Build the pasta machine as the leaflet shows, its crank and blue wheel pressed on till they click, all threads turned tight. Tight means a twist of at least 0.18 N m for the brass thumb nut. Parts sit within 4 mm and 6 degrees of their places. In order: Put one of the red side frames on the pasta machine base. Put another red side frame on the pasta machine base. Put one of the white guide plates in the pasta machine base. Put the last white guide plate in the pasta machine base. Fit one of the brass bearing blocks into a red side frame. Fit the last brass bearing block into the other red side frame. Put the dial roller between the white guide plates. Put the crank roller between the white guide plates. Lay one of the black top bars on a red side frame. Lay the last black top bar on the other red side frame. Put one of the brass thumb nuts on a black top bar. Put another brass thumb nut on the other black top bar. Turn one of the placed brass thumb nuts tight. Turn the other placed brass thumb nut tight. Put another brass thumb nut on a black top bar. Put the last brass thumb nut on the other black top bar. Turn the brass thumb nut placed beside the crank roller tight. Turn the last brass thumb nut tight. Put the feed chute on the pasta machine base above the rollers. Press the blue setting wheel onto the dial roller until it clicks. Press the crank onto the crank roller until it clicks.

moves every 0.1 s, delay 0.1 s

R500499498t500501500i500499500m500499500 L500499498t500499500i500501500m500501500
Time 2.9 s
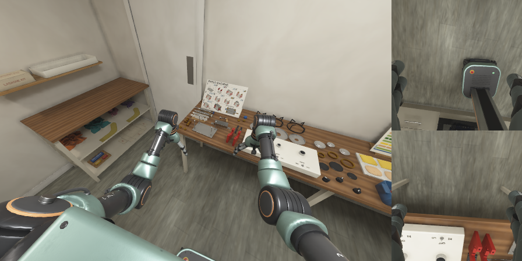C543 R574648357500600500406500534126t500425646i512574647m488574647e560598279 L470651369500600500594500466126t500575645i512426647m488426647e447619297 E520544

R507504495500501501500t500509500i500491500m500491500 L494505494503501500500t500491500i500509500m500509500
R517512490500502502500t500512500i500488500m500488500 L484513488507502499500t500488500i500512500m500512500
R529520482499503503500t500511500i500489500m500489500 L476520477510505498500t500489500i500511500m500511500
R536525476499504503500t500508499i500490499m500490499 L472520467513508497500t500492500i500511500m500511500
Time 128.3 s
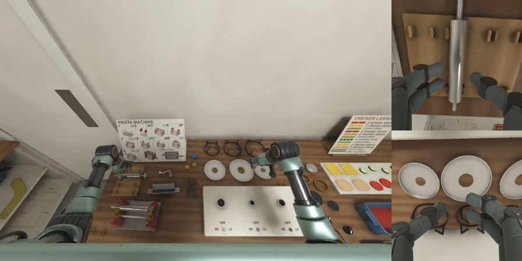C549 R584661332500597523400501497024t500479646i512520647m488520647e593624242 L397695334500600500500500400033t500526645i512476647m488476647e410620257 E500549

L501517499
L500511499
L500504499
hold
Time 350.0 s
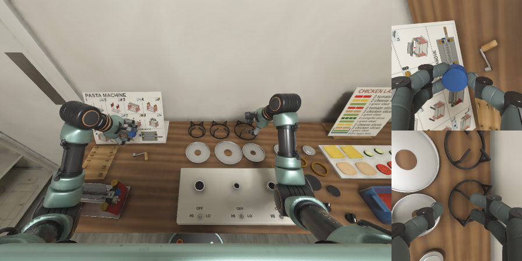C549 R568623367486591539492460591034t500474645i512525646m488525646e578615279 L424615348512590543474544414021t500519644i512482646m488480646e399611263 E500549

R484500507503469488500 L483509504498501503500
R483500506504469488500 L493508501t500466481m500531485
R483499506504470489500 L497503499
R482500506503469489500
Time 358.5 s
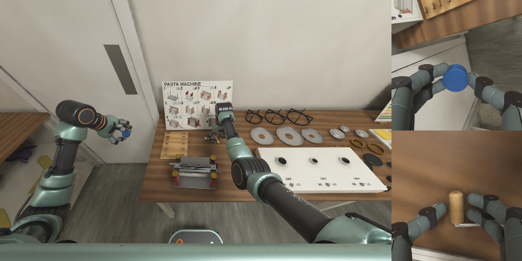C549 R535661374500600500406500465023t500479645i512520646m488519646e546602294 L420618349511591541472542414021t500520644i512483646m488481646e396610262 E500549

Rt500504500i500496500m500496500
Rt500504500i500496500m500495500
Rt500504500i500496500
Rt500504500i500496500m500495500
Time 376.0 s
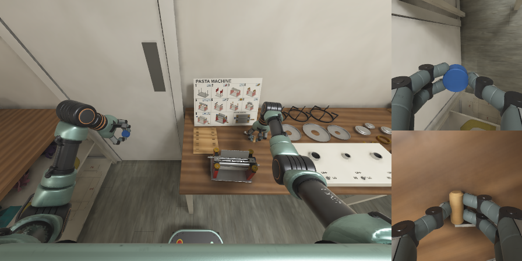C549 R592661374500600500408500538011t500486645i512514646m488514647e579600296 L420618349510591541491542410021t500520645i512483646m488481645e397611262 E500549

R499476500501512500500 L540520502497506481500
R498482500501523500500 L550522502496507476500
R498486501501530500500 L556521502495506472500
R497488501502532500500 L559518501495505471500
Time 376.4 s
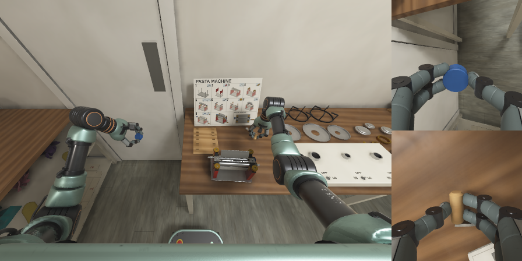C549 R591652375500600501418500558011t500486645i512514646m488514647e579599296 L438626350539585534495539408021t500520645i512483646m488481645e406617262 E500549

R497489501502532501500 L560513500496504469500
R497490500502532501500 L561509500495503468500
R497489501502532501500 L558504499495501468500
R496490500502533501500 L557501500494500467500
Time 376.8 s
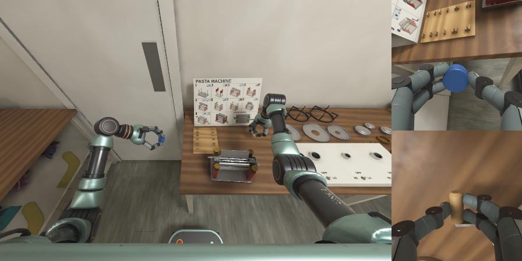C549 R590648376500600503453497588011t500486645i512514646m488514647e579600295 L464631351574562526506532405021t500520645i512483646m488481645e420623260 E500549

R497490500502532502500 L552497501493498468500
R497490500502533502500 L549495501492497468500
R497490500502533502500 L542493501492496471500
R496491500501532502500 L535493502493495474500
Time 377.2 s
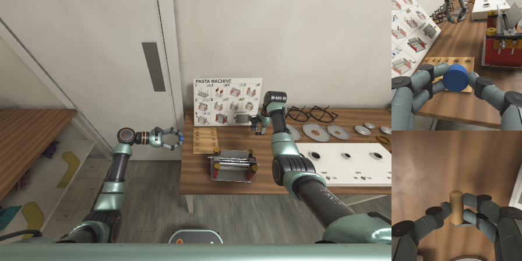C549 R589645376500600506498494600011t500486645i512514646m488514647e579601295 L486630351594525524520515403021t500520645i512483646m488481645e433626258 E500549

R496491500502532502500 L526494502494495479500
R497490500502532502500 L517496502495496485500
R496491499502532502500 L509497501497498492500
R496490500502532503500
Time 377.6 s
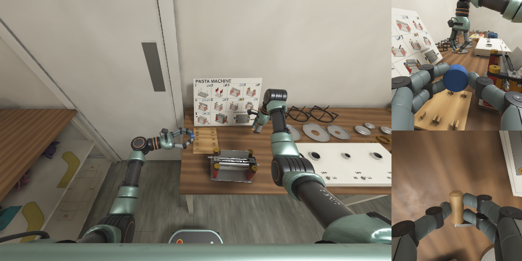C549 R587641377501600508543492590011t500486645i512514646m488514647e578601295 L496627353596501529529500404021t500520645i512483646m488481645e441628256 E500549

R496491499502532503500
R497491499502532503500
R496491499502532503500
R496491499502532504500
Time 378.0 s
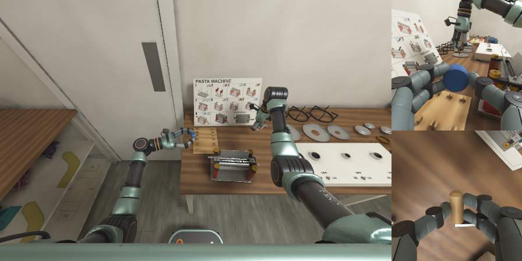C549 R586638377501599511579493561011t500486645i512514646m488514647e578601294 L497627353596500529529500404021t500520645i512483646m488481645e441628256 E500549

R496491499502532504500
R497491499502532504500
R497491499502532504500
R497492499502532505500
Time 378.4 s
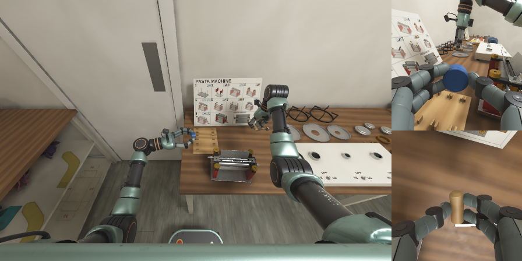C549 R585635378501599513598497518011t500486645i512514646m488514647e577602294 L497627353596500529529500404021t500520645i512483646m488481645e441628256 E500549

R496492498502532505500
R497492498501532505500
R496491498501532505500
R496491499502532505500
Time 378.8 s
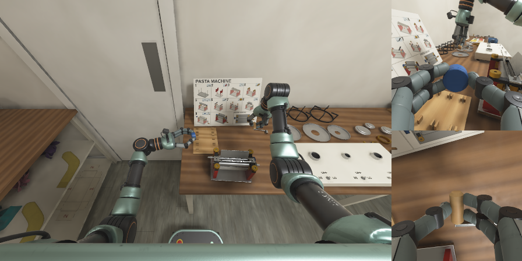C549 R583632377500599515596504473011t500486645i512514646m488514647e577602294 L497627353596500529529500404021t500520645i512483646m488481645e441628256 E500549

R496491499502532505500
R497491498502532505500
R497491498502532506500
R496492498502531506500
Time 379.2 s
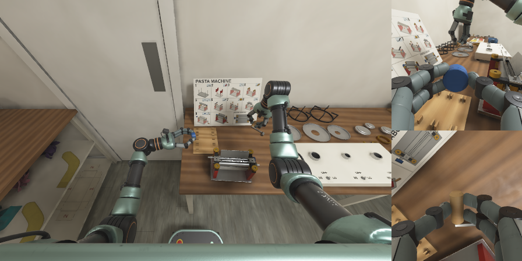C549 R582628377501598518573512433011t500486645i512514646m488514647e576603294 L497627353596500529529500404021t500520645i512483646m488481645e441628256 E500549

R496492498502530506500
R497493498501527505500
R498494498501522505500
R498495499501515503500
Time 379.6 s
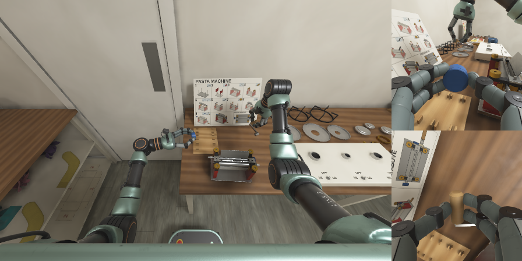C549 R581626377500598520536519409011t500486645i512514646m488514647e576603293 L497627353596500529529500404021t500520645i512483646m488481645e441628256 E500549

R499497498501508502500
Rt500529483i500477488
hold
hold
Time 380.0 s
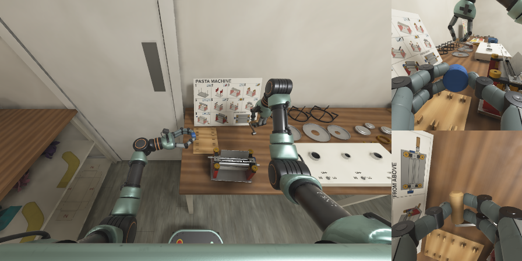C549 R580625377500598521529520406011t500486645i512514646m488514647e576603293 L497627353596500529529500404021t500520645i512483646m488481645e441628256 E500549

hold
hold
L499499499
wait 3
B498503496
B493512484
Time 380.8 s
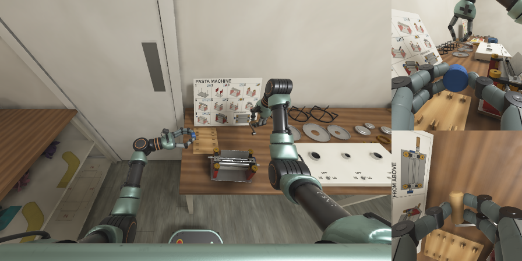C549 R580625377500598521529520406011t500486645i512514646m488514647e576603293 L496627353596500529529500404021t500520645i512483646m488481645e440627256 E500549

B486524466
B480536450
B475545438
B473549432
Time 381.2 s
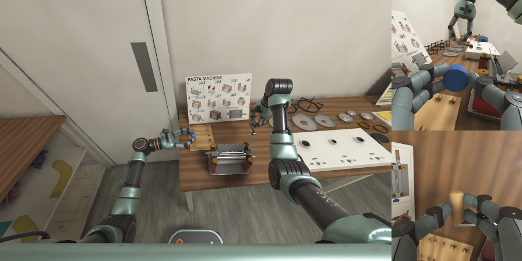C549 R580625376500598521529520406011t500486645i512514646m488514647e575603292 L496627352596501529529500404021t500520645i512483646m488481645e439628255 E500549

B473549432
B476544439
B480536449
B486525463
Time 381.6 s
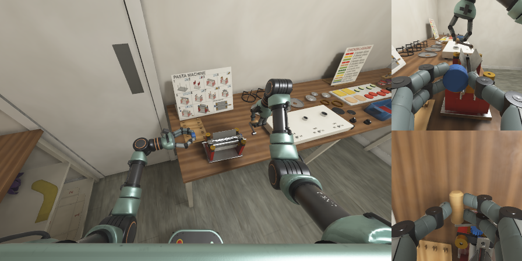C548 R581625377500598521529520406011t500486645i512514646m488514647e577603294 L497627354596500529529500404021t500520645i512483646m488481645e441628258 E500549

R501500501 B493512482
hold
hold
hold
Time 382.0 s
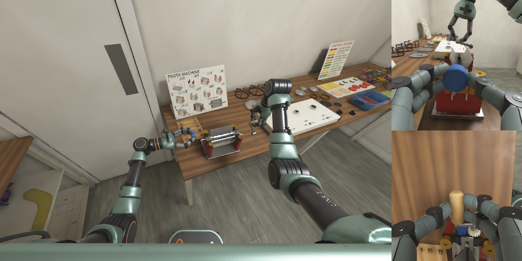C549 R580625377500598521529520406011t500486645i512514646m488514647e576603293 L497627353596500529529500404021t500520645i512483646m488481645e441627257 E500549

hold
hold
hold
hold
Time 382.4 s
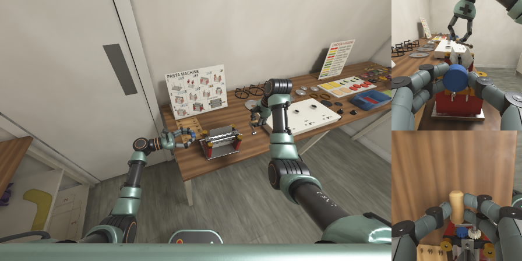C549 R580625377500598521529520406011t500486645i512514646m488514647e576603294 L497627353596500529529500404021t500520645i512483646m488481645e441628257 E500549

hold
hold
hold
R501507500495500500500 L497508498
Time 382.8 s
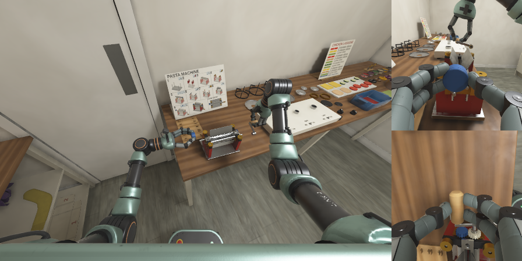C549 R580626377500598520529520406011t500486645i512514646m488514647e576603293 L496627353596500529529500404021t500520645i512483646m488481645e440628256 E500549

R503517502490501500500 L495518498
R502524502488501500500 L496526499
R500527500488500500500 L498528500
R498523498491500499500 L501523500
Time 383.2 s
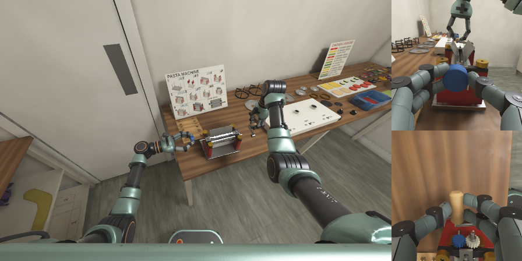C549 R581636377500600503528503404011t500486645i512514646m488514647e574598298 L495638353596500529529500404021t500520645i512483646m488481645e440627257 E500549

R497516497495500499500 L504516500
R497508497498500500500 L504508499
hold
R500499498
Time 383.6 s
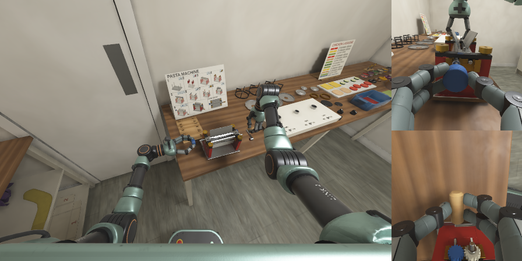C549 R580640377500600500528500404011t500486645i512514646m488514647e573597299 L496642353596500529529500404021t500520645i512483646m488481645e441627258 E500549

hold
R500499500 L500499499
R498498505 L504498500501501498500
R495497512t500528484m500475487 L508498502501501497500
R492497519500499500500 L511498503
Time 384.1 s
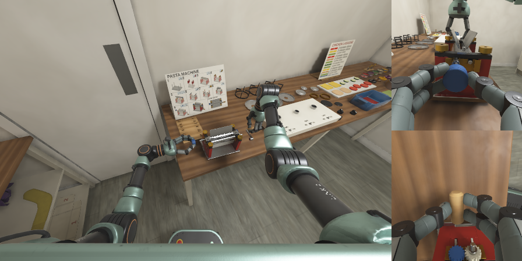C549 R580640379500600500528500404011t500486645i512514646m488514647e572594301 L498641354596498528528500404021t500520645i512483646m488481645e442627259 E500549

R490498520 L512498503
R486498513 L509499502
R485498504 L505499500
R488497499
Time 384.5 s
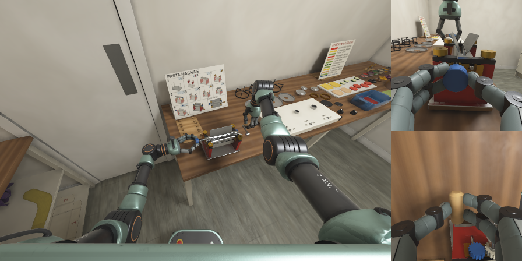C549 R575640385500600500529499404011t500486645i512514646m488514646e568586306 L502641355596498528528500404021t500520645i512483646m488481645e445626260 E500549

R493498498
R497499497
hold
hold
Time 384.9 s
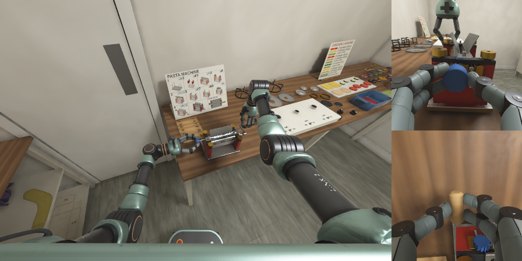C549 R573639386500600500529500404011t500486645i512514646m488514646e567587306 L502641355596498528528500404021t500520645i512483646m488481645e445626260 E500549

hold
R498498498500499501500 L500499499501499499500
R497498498 L501499499501499498500
R497498498 L503499500
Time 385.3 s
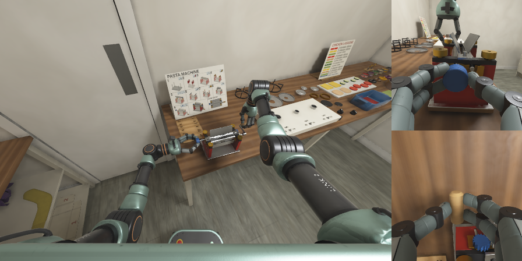C549 R572639385499600500530500405011t500486645i512514646m488514646e567587306 L502641355596496529529500404021t500520645i512483646m488481645e445626260 E500549

R496498497 L503499500
R496499497 L503499500
R496499497 L503499500
R497499497 L504499500
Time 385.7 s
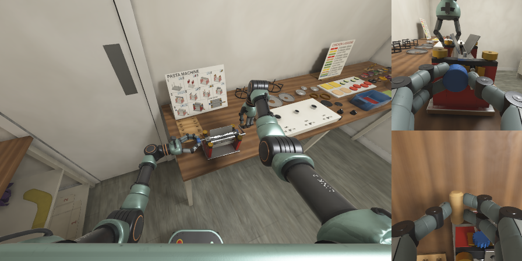C549 R571639385499600500530500405011t500486645i512514646m488514646e567588305 L504641356596496529529500404021t500520645i512483646m488481645e446626261 E500549

R497499497 L504499500
hold
hold
R499498499
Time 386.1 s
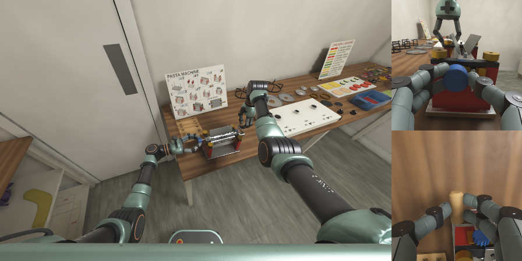C549 R570639385499600500530500405011t500486645i512514646m488514646e566588305 L505641356596496529529500404021t500520645i512483646m488481645e447626261 E500549

hold
hold
R498500498t500526486i500478489m500477489
R497501497t500521491i500483492m500481492
R497504497t500517493i500486494m500484494
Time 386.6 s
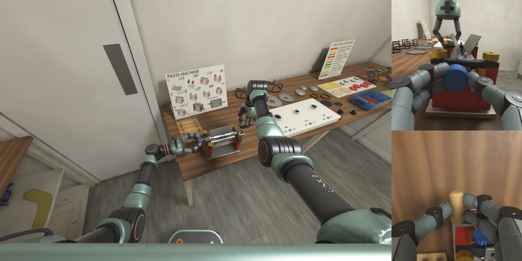C549 R570640385499600500530500405011t500486645i512514646m488514647e566589305 L505641356596496529529500404021t500520645i512483646m488481645e447626261 E500549

R497507497t500514495i500488495m500486495
R498510497500501500500t500513495i500490496m500488495
R499512496t500512495i500492497m500490496
R500513495501501500500t500512495i500494498m500491497
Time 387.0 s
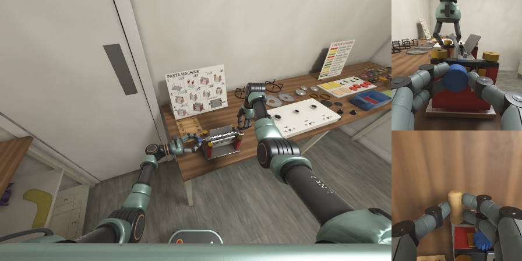C549 R569643384499600500529500404012t500484646i512513645m488513646e566590304 L505641356596496529529500404021t500520645i512483646m488481645e447626261 E500549

R501514494t500512495i500495498m500493498
R501513494t500511496
R501510494
R501509494t500508497
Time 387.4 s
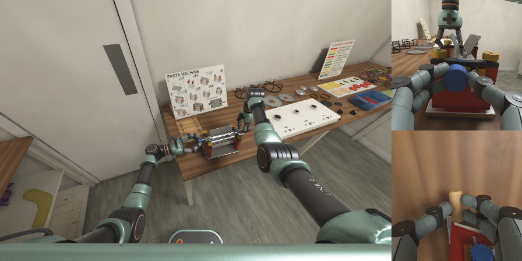C549 R569649382499600500529500404010t500486645i512513645m488514646e566594302 L505641356596496529529500404021t500520645i512483646m488481645e447626262 E500549

R501508496t500504499i500496499m500493498
R500505498t500501499i500498499m500495498
hold
Rm500495499
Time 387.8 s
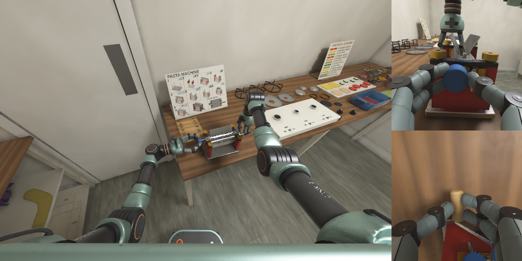C549 R570650381499600500529500404009t500487645i512513645m488514646e566596302 L505641356596496529529500404021t500520645i512483646m488481645e447626262 E500549

hold
Ri500498500m500496500
Rt500501500i500499500m500498500 L501499500
R499502500t500499500i500501500m500501500
R498502500t500497500i500502500m500502500 L503499501
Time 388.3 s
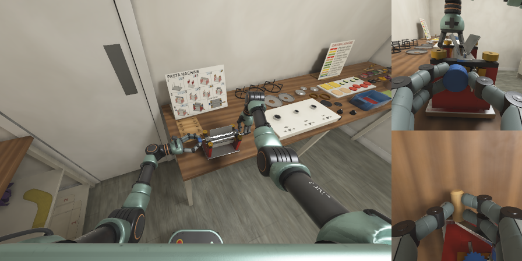C549 R570650381499600500529500404010t500488645i512514646m488515646e566595302 L505641356596496529529500404021t500520645i512483646m488481645e447626262 E500549

R497502499t500496500i500503500m500502500 L504499501
R497502499501501499500 L504499501
R496502498501502498500 L505499501
R495501498501503497500 L507498501
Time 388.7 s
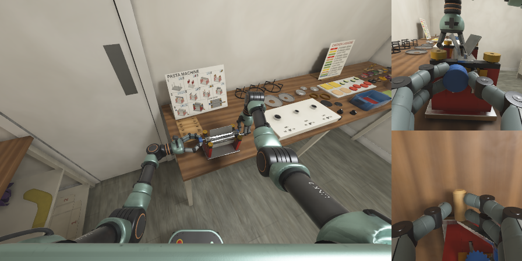C549 R570651381500600500528500404017t500484645i512518646m488518646e566596301 L506641357596496529529500404021t500520645i512483646m488481645e448626262 E500549

R494502498501503497500 L509498502
R493502498501503498500i500499499m500499499 L510499502
R492503497501504498500 L512499503t500464479i500528486m500528488
R491503497m500498499 L514498503
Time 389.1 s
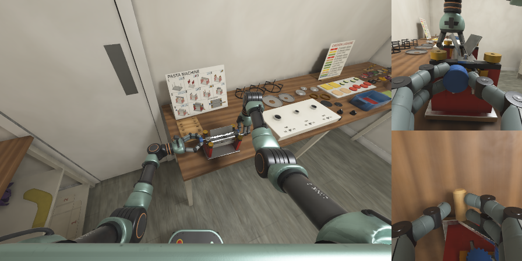C549 R570650381504600501525500403017t500484645i512517645m488519646e565597301 L507641357596496529529500404020t500520645i512484645m488481645e449625263 E500549

R490503497500503498500 L515499503
Ri500499500
R490503498501503499500m500498500
hold
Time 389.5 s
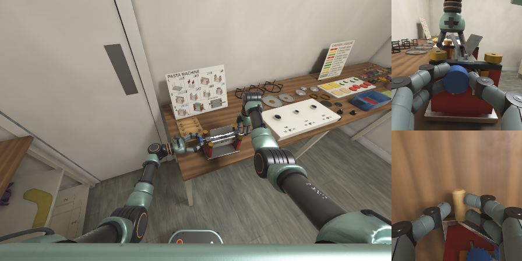C549 R570650381505600501525500403017t500484645i512517645m488519645e565597301 L508641357596496529529500404020t500520644i512484645m488482644e449625263 E500549

hold
R492504498500502500500t500503501i500503502m500502501 L510499502
R494504499500500501500i500504502 L507499501
R497503499500499502500t500504501 L503499500
